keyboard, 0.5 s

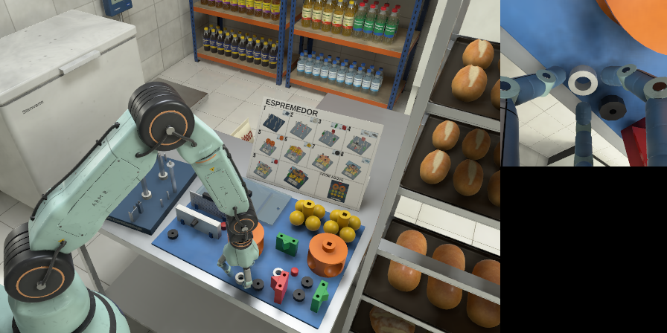R -20 986 662, 0 100 0, 99 0 -15, 41, tips 0 -29 146, 24 14 146, -25 14 146. Base. Camera 1022, 0 66 75, 100 -1 0

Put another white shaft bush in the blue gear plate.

> d1 f9 x8 thumb 0 2 3 index 0 0 3 middle 0 0 2
